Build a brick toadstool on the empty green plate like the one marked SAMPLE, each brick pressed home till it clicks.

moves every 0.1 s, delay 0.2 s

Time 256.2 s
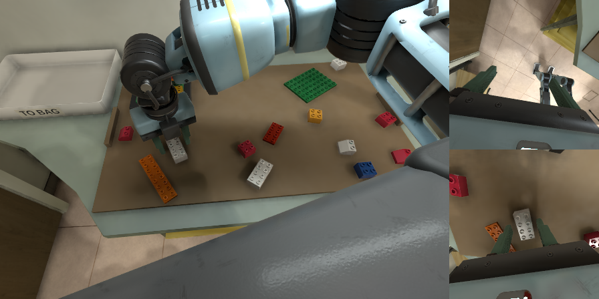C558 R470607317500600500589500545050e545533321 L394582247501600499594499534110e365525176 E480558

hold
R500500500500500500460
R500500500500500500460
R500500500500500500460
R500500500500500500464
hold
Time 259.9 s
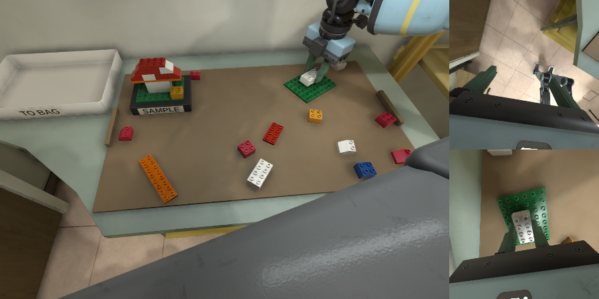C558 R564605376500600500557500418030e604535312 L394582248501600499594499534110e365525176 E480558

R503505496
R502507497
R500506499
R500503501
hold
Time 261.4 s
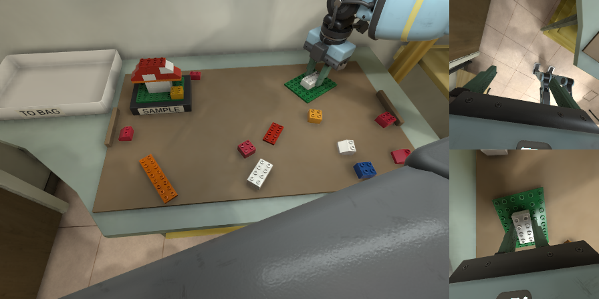C558 R565607375500600500557500418030e605536312 L394582248501600500594499534110e365525176 E480558

R499522500e497507502
R499520500e498508502
R499510500e501502499
R499499500
R499496500
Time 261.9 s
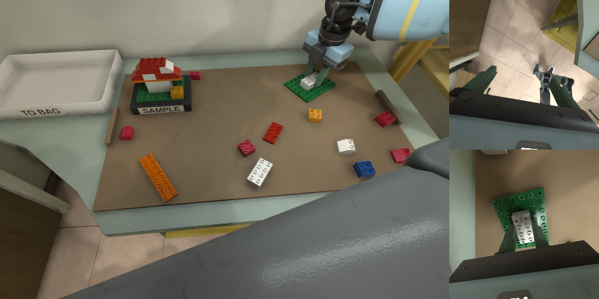C558 R565608376500600500557500418031e604535313 L394582248501600500594499534110e365525177 E480558

hold
hold
hold
hold
hold
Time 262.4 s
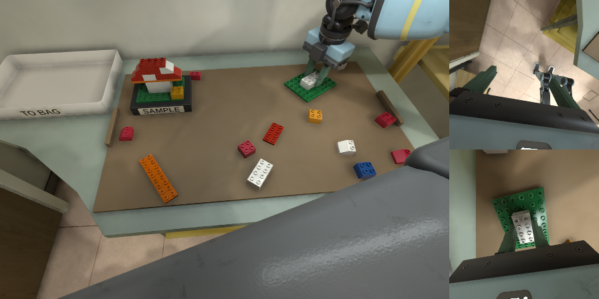C558 R565608375500600500557500418030e605535312 L394582248501600500594499534110e365525176 E480558

hold
R500501500
R500503500500500500512
hold
hold
hold
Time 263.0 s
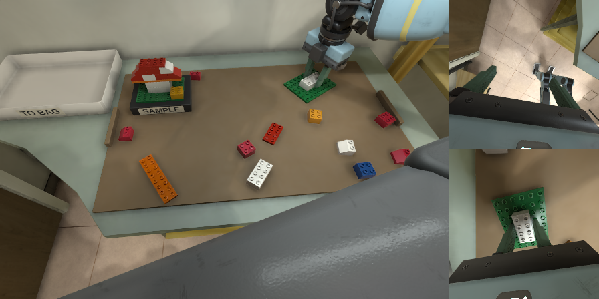C558 R565608375500600500557500418042e605535312 L394582248501600499594499534110e365525176 E480558

R500499500
R499492499
R498484496500499500500
R493478487500497500500
R486478476500495500508
R479482466500494500500
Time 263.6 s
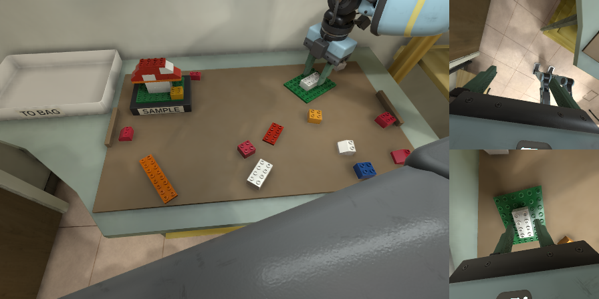C558 R564604374500600500558500419042e605534312 L394583248501600499594499534110e365525176 E480558

R475489459500494500500
R472495455500494500500
R472498454499494500500e504496496
R472500454499494500500e500495499
R472501454499493500500e498497501
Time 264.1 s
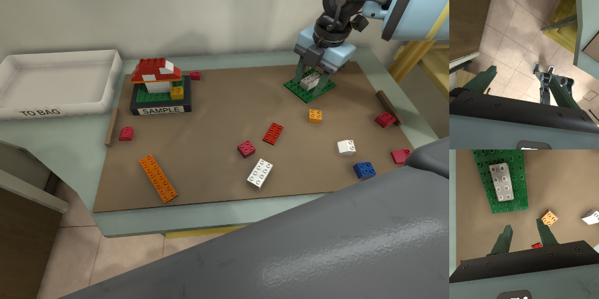C558 R551597354500600501567501426050e611530307 L394583248501600499594499534110e365525176 E480558

R472502454499493500500e496499503
R472502455500494500500e490496506
R472502454499494500500
R471502454499494500500
R472503454499494500500
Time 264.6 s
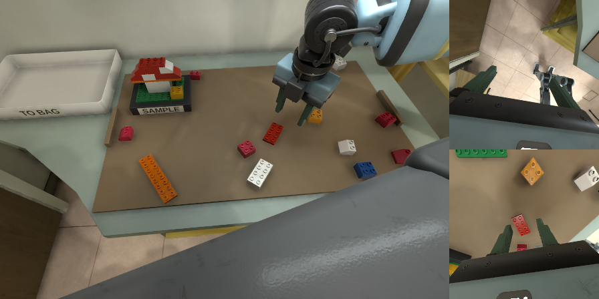C558 R536597329500600501575500434050e610528308 L394582247501600499594499534110e365525176 E480558

R473504455500493500500
R476504460500494500500e474496513
R479505467499495501500e475496511
R485506477499497501500
R491507485499498500500
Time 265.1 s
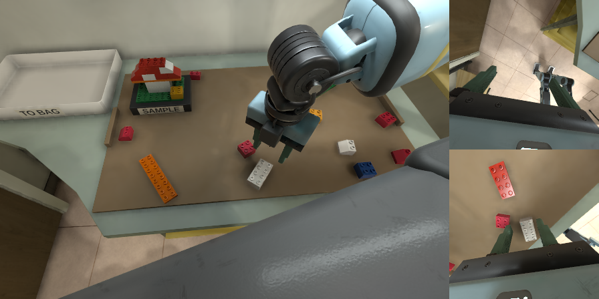C558 R522599306501600501582500443050e598527315 L394582247501600499594499534110e365525176 E480558

R496505493
hold
R500500500
hold
R500502500
R501511500
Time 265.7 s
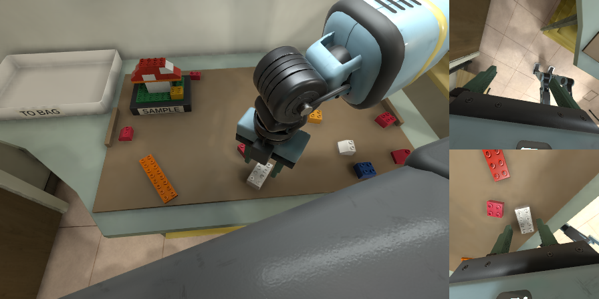C558 R519601301500600500584500445050e591527318 L394582248501600499594499534110e365525176 E480558

R502521499
R502521499
R500515500
R500508500
hold
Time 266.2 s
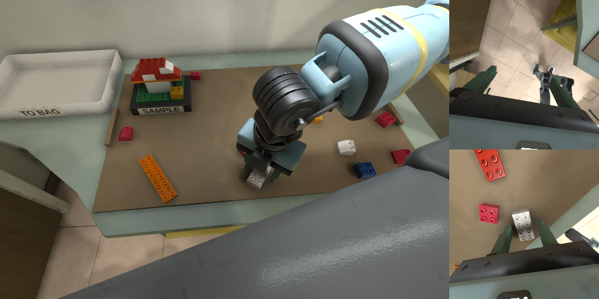C558 R520608300500600499584499445050e591531318 L394582248501600499594499534110e365525176 E480558

hold
R500500500500500500460
R500500500500500500460
R500500500500500500460
R500500500500500500469
R500498500
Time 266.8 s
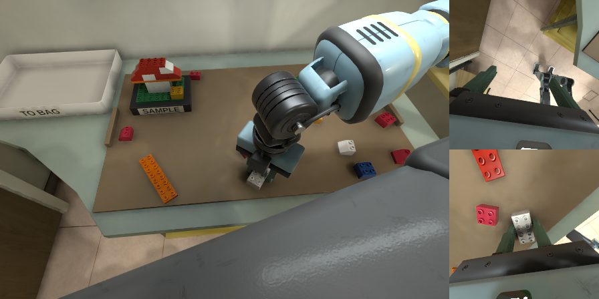C558 R520610301500600500584500445031e591532318 L394582248501600499594499534110e365525176 E480558

R501491501500501500500
R502484504500502500500
R508479514500503500500
R514478524500504500500e523487489
R521481535500506500500
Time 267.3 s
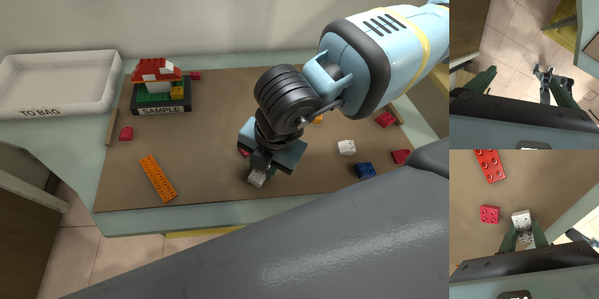C558 R520606301500600500583500444030e592531318 L394582248501600499594499534110e365525176 E480558

R525487542501506500500
R528493545500506500500
R528496546500506500500
R527499546501506500500
R527500545501506499500
